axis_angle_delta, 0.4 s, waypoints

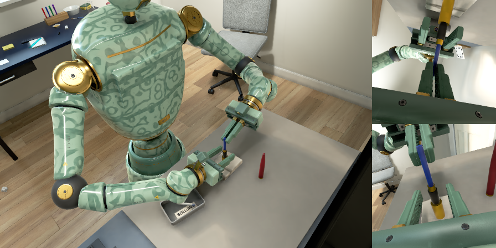R 460 4 76, 3 98 -18, 100 -3 -1, 42. L 461 13 141, 3 -94 -33, 100 3 -1, 6. Base. Camera 813 -428 741, -57 46 -68, 70 70 -11

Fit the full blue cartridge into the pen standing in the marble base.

right position: 0.0 -0.1 0.0; rotation: 0.54 -0.84 0.00 0.5; gripper: 0.8
left position: 0.0 0.0 -1.7; rotation: 0.62 -0.08 0.78 0.1; gripper: 0.0
base: 0.0 0.0 0.0
